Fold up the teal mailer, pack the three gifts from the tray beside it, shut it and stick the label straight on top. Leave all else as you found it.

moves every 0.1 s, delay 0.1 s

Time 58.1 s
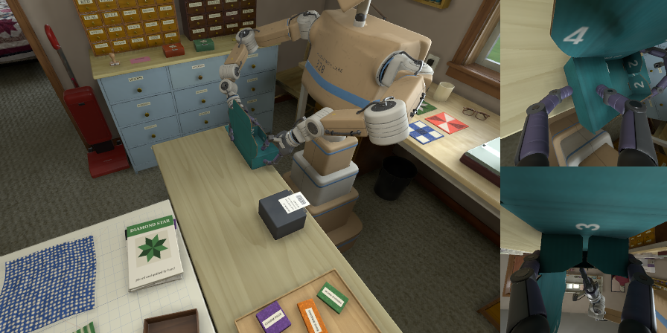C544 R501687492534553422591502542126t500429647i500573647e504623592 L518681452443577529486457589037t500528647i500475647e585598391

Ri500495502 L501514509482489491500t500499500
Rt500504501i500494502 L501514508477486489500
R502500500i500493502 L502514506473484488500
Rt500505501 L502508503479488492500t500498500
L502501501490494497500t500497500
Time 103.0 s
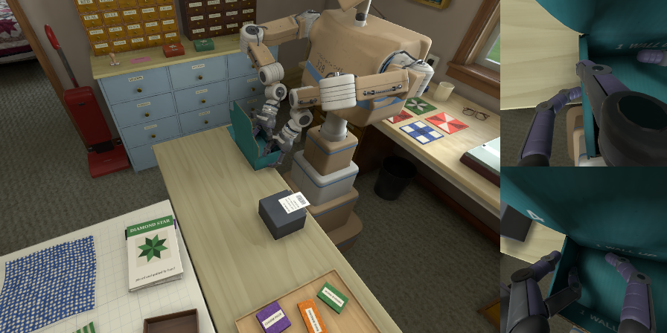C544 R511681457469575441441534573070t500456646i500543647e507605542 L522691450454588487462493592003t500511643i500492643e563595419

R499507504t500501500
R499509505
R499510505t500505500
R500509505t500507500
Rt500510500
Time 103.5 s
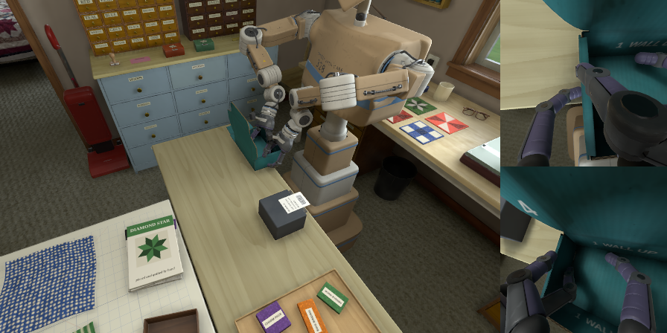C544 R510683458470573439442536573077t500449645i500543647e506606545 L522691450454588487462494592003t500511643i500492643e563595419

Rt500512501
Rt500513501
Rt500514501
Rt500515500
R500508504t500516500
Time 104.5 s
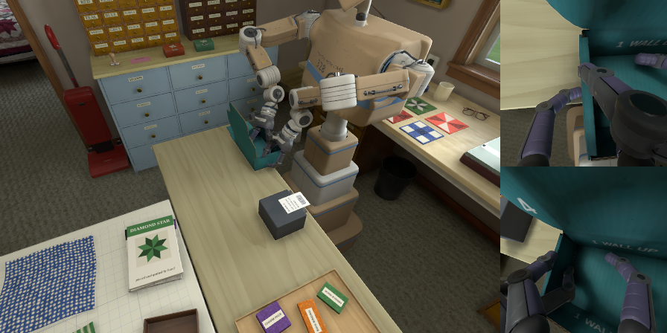C544 R510683459470572438442538572076t500450646i500543647e505607546 L522691450454588487462494592003t500512643i500492643e563595419

Rt500523499
Rt500524499
Rt500525498
Rt500527498
R499512506t500517500i500497500 Lt500482491i500524487
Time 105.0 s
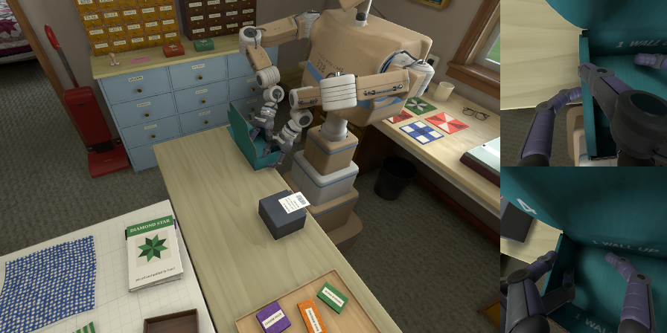C544 R510683458471572437442539572075t500451646i500543647e505608547 L522691450454588487462494592003t500512643i500492643e563595419

R500501505t500506501i500488500 L502502500t500492497i500511496
R500485504t500503501 L502500500t500501500i500500501
R496477517t500503500i500488500 L502499501t500502500i500497500
R491474535t500503499i500497499 Lt500504500i500495500
R492476548499506493500t500512499i500486497e484480543 Lt500516501i500481502
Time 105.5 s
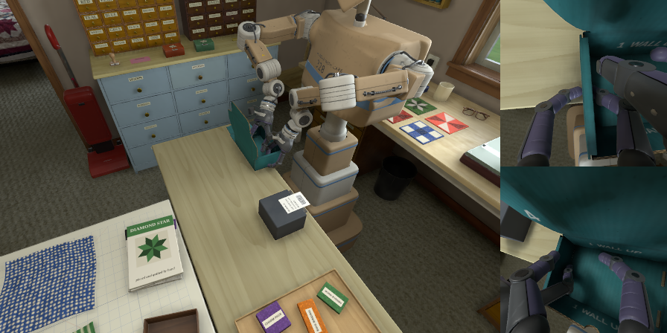C544 R508676466469575441441534573059t500454646i500530647e503601551 L522691450454588487462494592009t500515644i500490643e563595419

R497477551495513483500t500507500i500495500e486486554 Lt500531501i500467502
R500481545493518476500t500512500e488494555 L501497501t500526502i500471503
R501487538492520473500t500512500i500502501e494500554 L500496500t500515501
R500491532491521472500t500509499i500489497 L500495499i500491501
R500494529491522472500t500502500i500501500 L500495499i500497500
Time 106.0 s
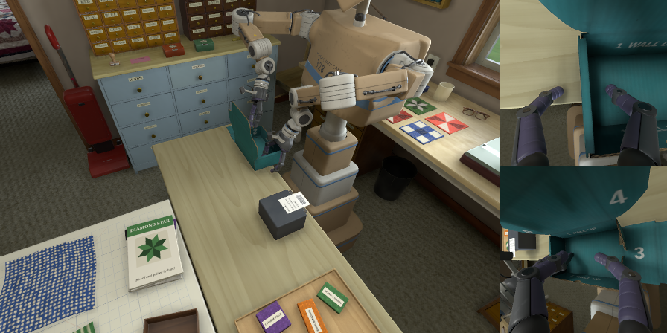C544 R507668488482576438485560578036t500471646i500524646e499598579 L522690450454588487462494592069t500544646i500458647e563594418

R500495528491522472500t500504499i500495499 L501496500
R501496527491521472500t500502501i500506502
R501498528491520472500i500504501
R502501529491521471500 L501499500
R503506530491521471500 L500499500495497500500
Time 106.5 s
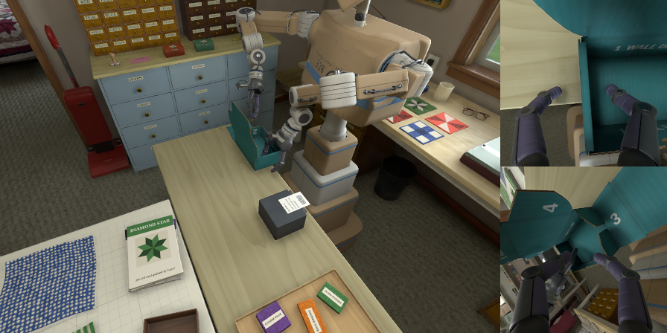C544 R508667503494571430548564560034t500474646i500525647e505605606 L522690450454588487462494592070t500544646i500457646e563594418

R505511531491521472500 L499498499490494500500
R505514532491521473500 L499500500489494500500
R506515532491521472500 L499503500491495501500
R507516530491521472500 L500507499495497501500
R508518527491521473500 L501509498
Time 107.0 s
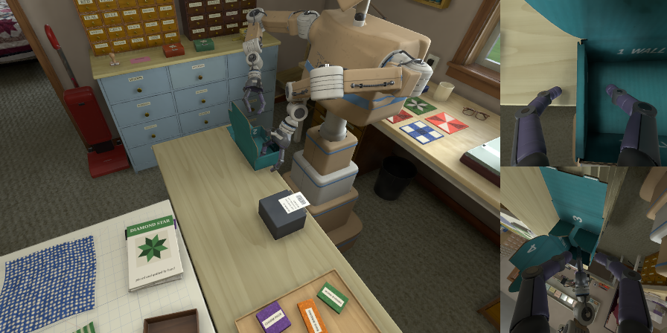C544 R511674520498559420591534523035t500474646i500525647e520611627 L521690450455584471454506589069t500543646i500457646e559596432

R512529522491521473500 L502509497
R515540518491520473500
R512531510494513483500
R506513504
R501501500500501499500 L502508498497500497500
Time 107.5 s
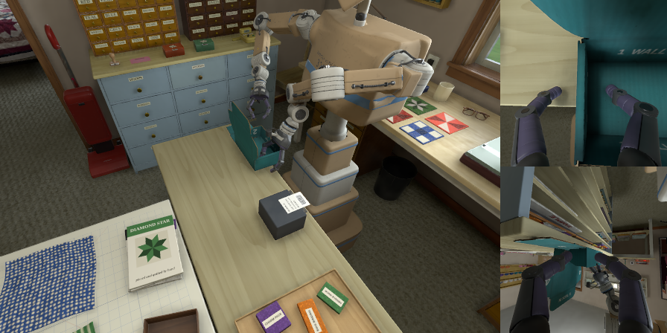C544 R516688528495550414600500494035t500474646i500525647e526617631 L521691450453584472454504589069t500543645i500457646e559596430

R501498499
Lt500501502
R501499499 Lt500502502
R501507500
R501517501e495507493
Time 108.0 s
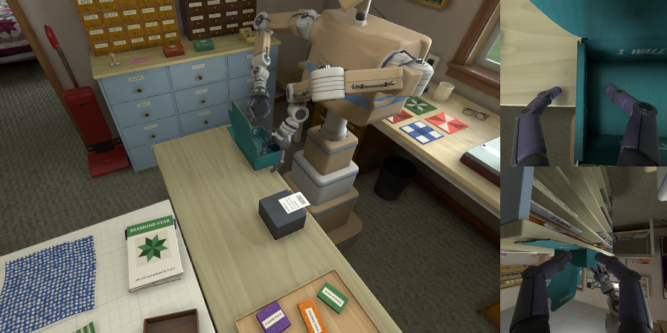C544 R516689528495550414600500494035t500474646i500525647e526618631 L521691450453584473454504589069t500543646i500457646e559596430

R501523501
R500524501500501501500
R495515498
R488504494 Lt500503502
R484499492
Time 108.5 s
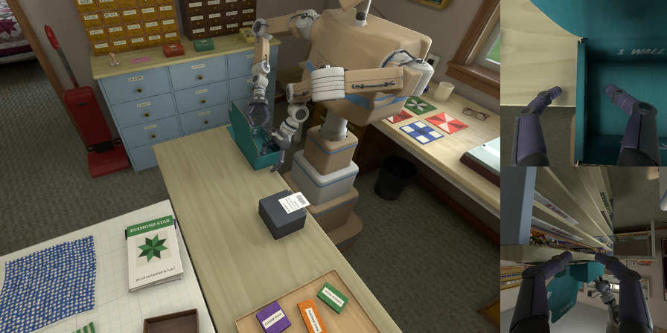C544 R513698527494550414600500493035t500474646i500525647e523623626 L521691450453584473454504589069t500543646i500457646e559596430

R483497492500499501500
R489492494503493509500
R495487498506485518500
R499484501507480524500 Lt500504501
R500483501508478526500
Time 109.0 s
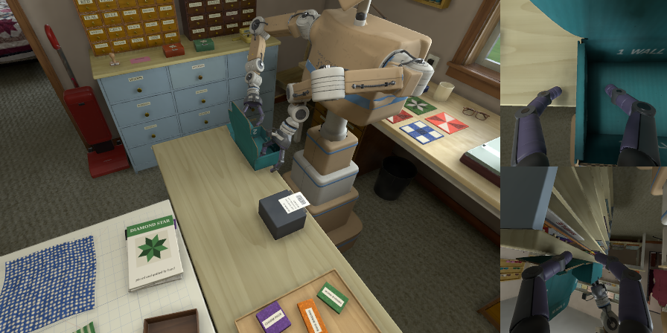C544 R508694526498555416597522512035t500474646i500525647e521619625 L521691450453584473454504589069t500543647i500457646e559596430

R498483498508478526500t500500499
R495483494508478525500
R494484492508478525500
R493483490508478526500
R493483488508479526500e486486486 Lt500504500
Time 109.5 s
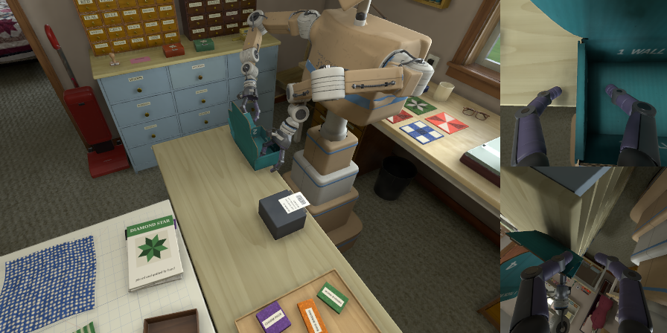C544 R505686524501567426563557552034t500475645i500525647e517612623 L521691450453584473454504589069t500543646i500457646e559596430

R493484487508479525500t500499501
R493484485509478526500
R494484484509479525500 Lt500504501
R494483481508478526500
R495484479508478526500
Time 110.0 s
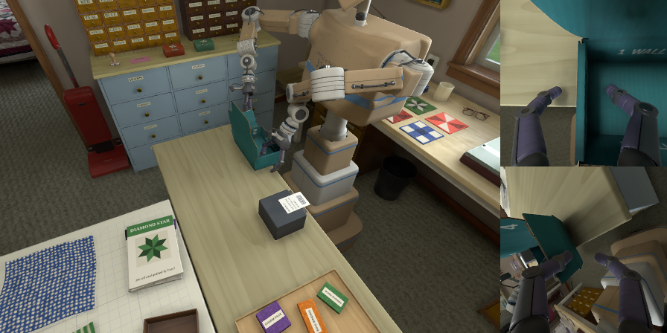C544 R501679516494577436508564576034t500474646i500525647e508605613 L521691450453584473454504589070t500543645i500457646e559596430

R496486478508479526500
R498487477508479526500 Lt500504502
R499488476508479526500e486484464
R500490476508480524500
R502494477505486517500
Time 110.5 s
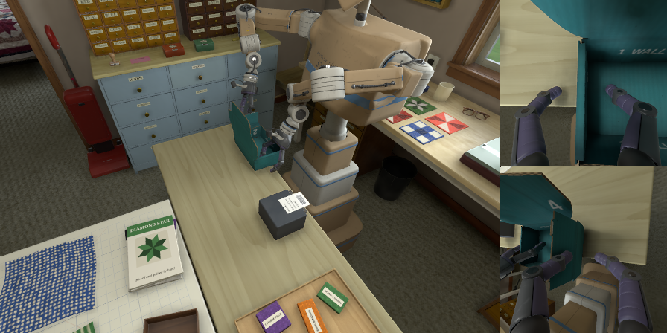C544 R499673504481580443451542576034t500474646i500525647e501598595 L521691450453584473454504589070t500543646i500457646e559596430

R505500479
R506507482498498500500
R506513486495497497500t500498500
R505517488493496497500t500497501
R504520490493496497500t500497501
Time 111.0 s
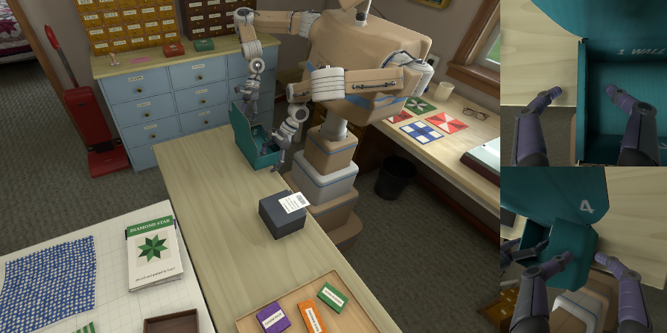C544 R501677496483577438443543570034t500475646i500525647e500603589 L521691450453584473454504589069t500543646i500457646e559596430

R505519492499500499500 Lt500505501
R506516494506504502500
R507513493513508506500
R508511494519510508500
R507512495524513510500 Lt500505501
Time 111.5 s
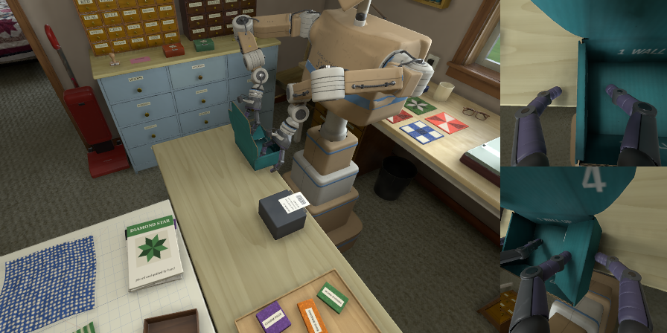C544 R503685492475583451446530579037t500472646i500525647e499604572 L521691450453584473454504589070t500544646i500457646e559596430

R505514497525515512500e525481401
R503509498518512510500t500501500e525486426
R501502500509506506500t500502500
hold
R499500503t500503500 Lt500503501
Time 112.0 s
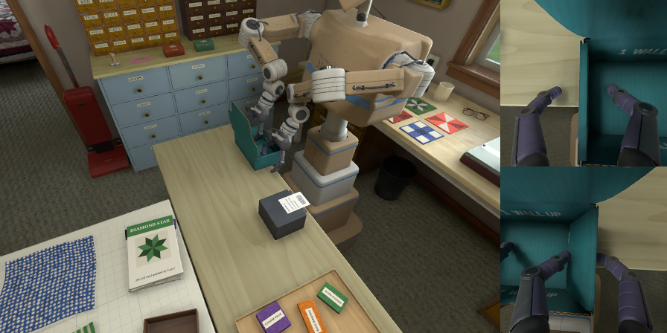C544 R504689492459588477457503590037t500472647i500525647e506599544 L521691450453584473454503589071t500545646i500457646e559596430

Rt500503499 Lt500503501
Lt500503501
Rt500504499
Rt500502499i500495500
Rt500501500
R500500502i500495500
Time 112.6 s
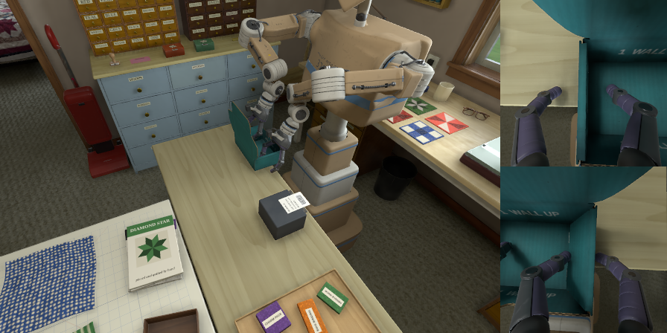C544 R504689492459588477457503590035t500472646i500524647e506599544 L521691450453584473454503589071t500544646i500457646e559596430

R500500502501501500500t500501500i500495500 Lt500502501
R500500502i500495500
R499499501i500495500 L501508499
R499499502t500507498i500492497 Lt500502501
R500499502501500501500t500518494i500479490
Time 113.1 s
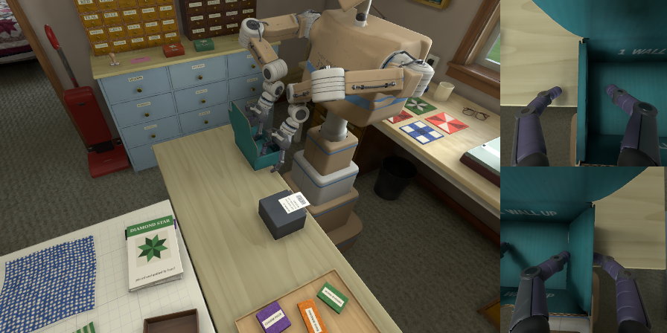C544 R504689493459589479458502591030t500471647i500518647e506599544 L521691450453584473454504589070t500544646i500457646e559596430

R500500501t500528489i500468482e502496495
R500499500t500526489i500467481e502492495 Lt500502501
R501498500t500519493i500470484e502491496
R501498501t500512496i500478490e500496498
R501498501501500500500t500505499i500486495
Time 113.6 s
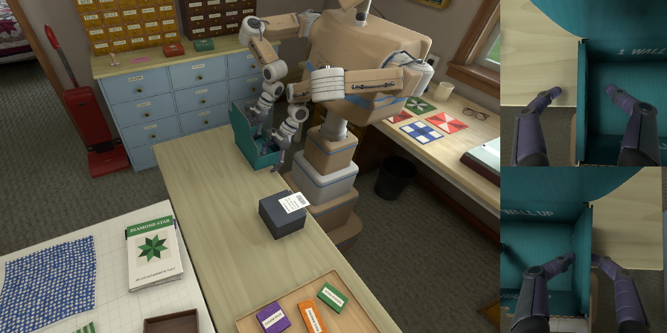C544 R503689493458588480458501591013t500482644i500512644e507596542 L521691450453584473455504589070t500543646i500457646e559596430

Rt500506498i500483493
Rt500510496i500480490
R501499500t500508497i500483492
Rt500510496i500480490
Rt500513495i500477487
Rt500506498i500485493
Rt500507497i500484492
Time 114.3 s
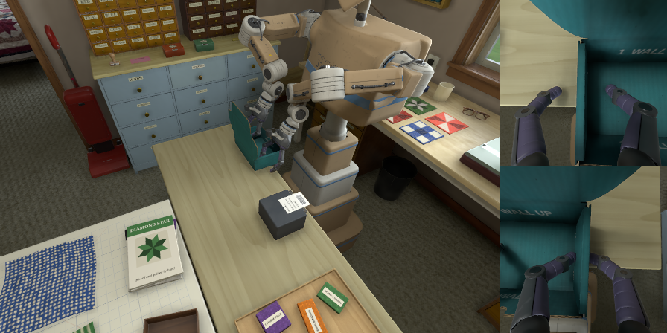C544 R503689494458589480458500591012t500482644i500511645e507596542 L521691450453584473454504589069t500543646i500457646e559596430

Rt500510496i500481490
Rt500513495i500477488 Lt500502502
R501498500t500516494i500474485
Rt500518492i500471482
Rt500519492i500470481 Lt500503501
Rt500520491i500467480
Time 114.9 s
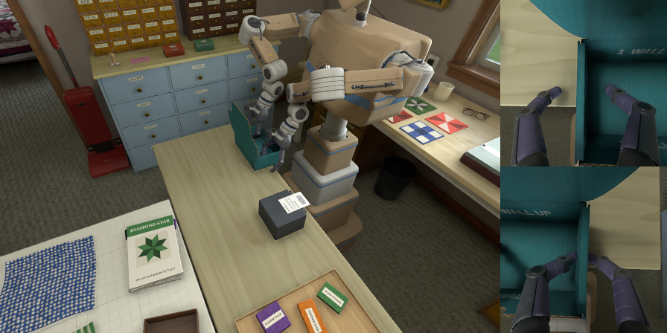C544 R503690494458589481458500591003t500487643i500507643e507596542 L521691450453584473455504589069t500542646i500457646e559596430

Rt500516493
hold
Rt500516492
Ri500469480
hold
Lt500504501
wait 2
R502497499t500509496i500481490
R501497500t500501500i500498500
R501497500t500498500i500502500
R501497501t500496500i500504500
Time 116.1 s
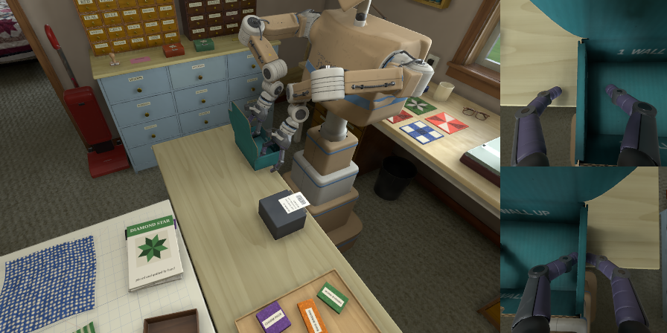C544 R503689494458589480458500591006t500486644i500509645e507596543 L521691450453584473455504589070t500543646i500457646e559596430

R500498501t500490500i500513500
Rt500486501i500516500
Rt500491502i500513502
Rt500497501
R500496500t500495501i500509501
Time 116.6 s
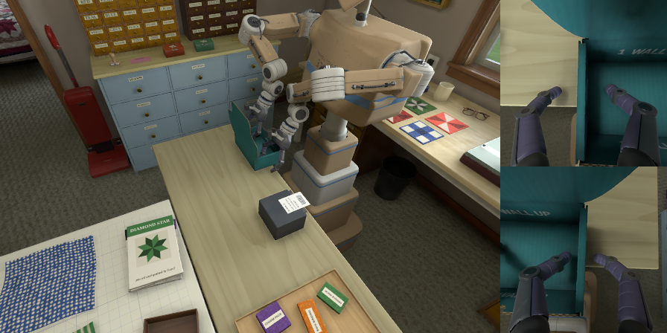C544 R503689495458589480458500591035t500473645i500524646e507596543 L521691450453584473455504589070t500544646i500457646e559596430

R498483501t500484500i500518500
R495469502t500484501i500517500e500472507
R493463505500500499500
R491467510499499497500i500506500
R487483517498498492500
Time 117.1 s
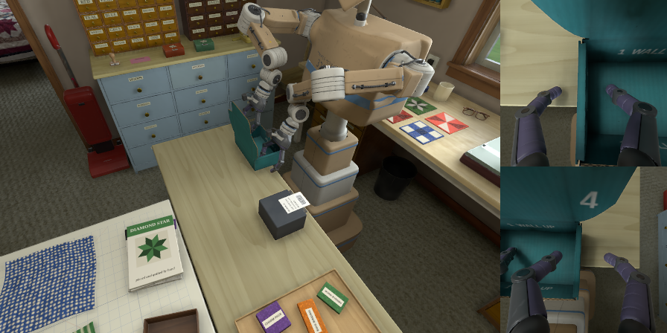C544 R500675497460589479457502590068t500457646i500542647e506584550 L521691450453584473455504589070t500544646i500457646e559596430

R484496521497497488500 Lt500502501
R489501515497497491500
hold
R502499500
hold
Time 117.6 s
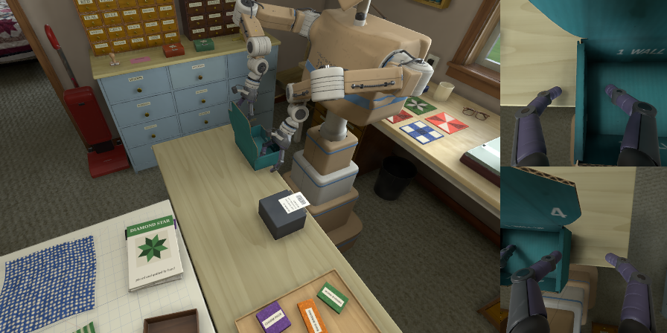C544 R496675503471592475455510589069t500457646i500543647e501585565 L521691450453584473455504589069t500543646i500457646e559596430

R501500500
R501505500500501500500
R502509501
R502510501
R501509500
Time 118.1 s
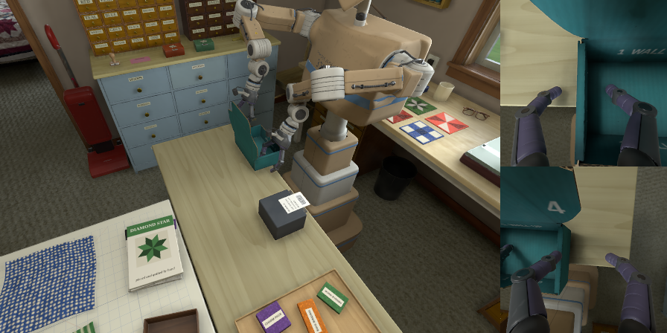C544 R496678503471592475456510589069t500457646i500543647e501588564 L521691450453584473455504589069t500543646i500457646e559596430

R501508500
R501509501
hold
hold
hold
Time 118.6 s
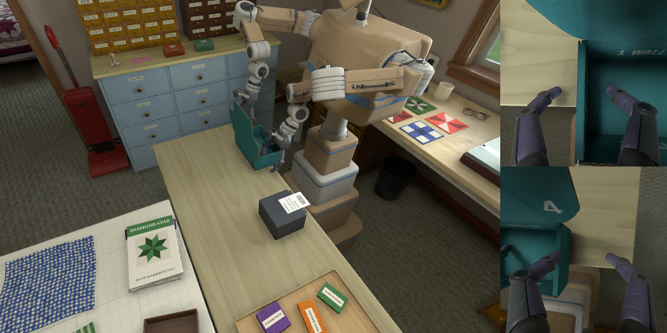C544 R496679503471592473456512589070t500456646i500543647e500589566 L521691450453584472454504589070t500543646i500457646e559596430

R502495499504501502500t500500501 L501497498t500489500i500512500
R505485495505502505500 L502483499
R513486483508505514500e522481439 L503463500i500512500e502463510
R520494476509508521500e540487410 L507449501499500500500t500497499i500506499e507455502
R517512478506506518500 L508450497506498500500t500488498i500518496e515463479
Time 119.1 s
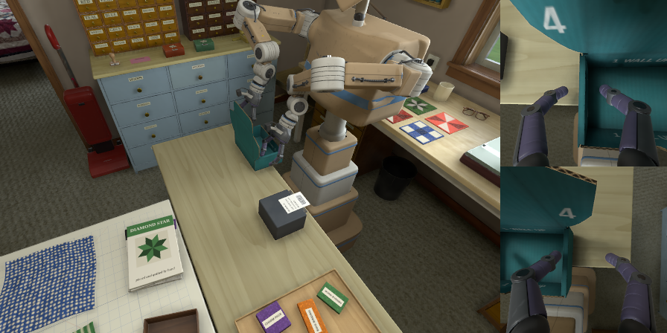C544 R499676497455588483461497592070t500456647i500543647e508583544 L521678450455584471454506589047t500533646i500469646e560584432

R509529487 L507461493515496500500t500496499i500506499
R501533495501501502500 L503475490525494500500t500488498i500516497
R500528498 L502485489532492501500t500504501i500492502
R502522499 L504489488537491501500
R502516500 L506489488538492502500
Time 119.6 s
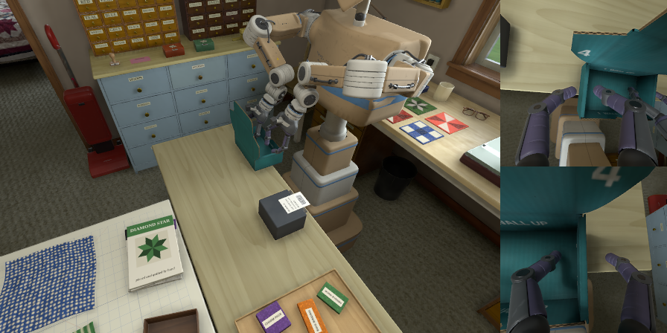C544 R501690493448585487464492593069t500457646i500543647e513595533 L523666446457590507444467576035t500527645i500476646e580582399

R502508502 L505489489537492502500
L503490489537491502500
Rt500497500 L500490491537491502500
R501507503t500496500 L496488492538491502500
L484482490538491502500e526527491
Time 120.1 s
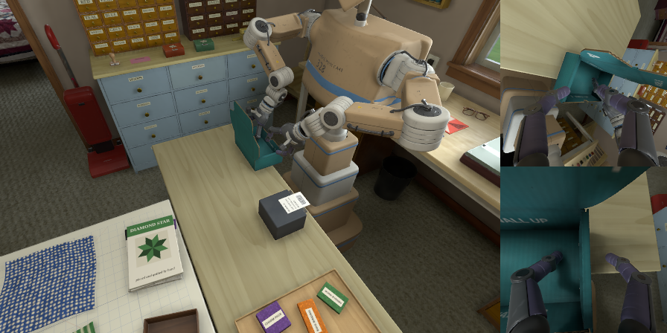C544 R501691493448584485464495593067t500459645i500543647e512596534 L524660442450568554436429530043t500530646i500471646e607599379

L472477487537491502500e510524498
Rt500495502 L463474486538491502500e497528503
L463475488535491502500e490530506
Rt500494502 L476484493522494502500e492521505
Le497509502
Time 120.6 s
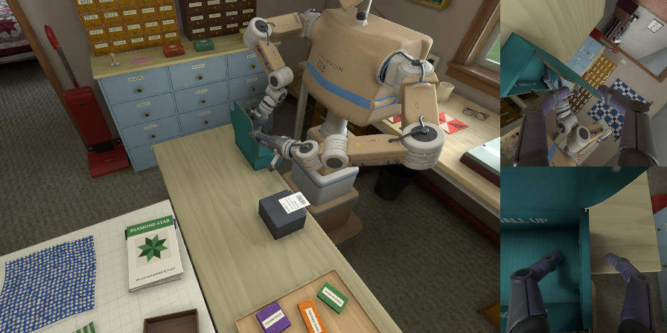C544 R501691493448584484464495593067t500459646i500543647e512596534 L508648436440528575437426477043t500530646i500471646e607611380

L499498501502499501500
Rt500493501
Rt500493501
Rt500492501
hold
L500499503
